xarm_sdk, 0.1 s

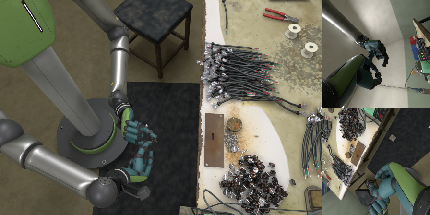R 644 76 221, -48 85 -22, 38 -2 -92, 20, tips 15 23 124, 15 71 125, 6 44 74, -10 41 66, -21 39 60. L 618 108 212, 92 38 6, -31 82 -48, 8, tips 15 -31 125, 15 -65 125, 7 -44 69, -10 -41 61, -21 -40 55. Camera 877 -27 1031, -35 26 -90, 67 74 -5
right.set_servo_cartesian([643.8, 75.6, 221.5, -103.3, -18.4, 34.1])
right.set_gripper_position(174)
right.move_thumb(15.3, 22.8, 124.2)
right.move_index(15.2, 71.0, 125.2)
right.move_middle(6.4, 43.8, 73.9)
right.move_ring(-9.8, 40.6, 65.6)
right.move_little(-21.1, 39.3, 59.8)
left.set_servo_cartesian([618.0, 108.1, 211.7, -82.9, 60.8, -61.2])
left.set_gripper_position(70)
left.move_thumb(14.9, -31.3, 124.6)
left.move_index(15.4, -64.6, 125.4)
left.move_middle(6.8, -43.9, 69.1)
left.move_ring(-10.3, -40.9, 61.2)
left.move_little(-21.3, -39.6, 55.4)

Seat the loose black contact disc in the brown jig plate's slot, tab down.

right.set_servo_cartesian([640.8, 70.9, 222.4, -103.3, -18.4, 34.1])
right.move_thumb(15.2, 23.0, 124.1)
right.move_index(15.1, 70.7, 125.1)
right.move_middle(6.3, 43.9, 74.2)
right.move_little(-20.9, 39.3, 60.0)
left.set_servo_cartesian([614.5, 111.3, 203.3, -88.7, 57.4, -64.5])
left.set_gripper_position(0)
left.move_thumb(15.1, -37.3, 123.2)
left.move_index(15.2, -59.9, 124.0)
left.move_middle(6.8, -43.9, 69.0)
left.move_ring(-10.0, -40.7, 61.4)
left.move_little(-20.8, -39.5, 55.3)
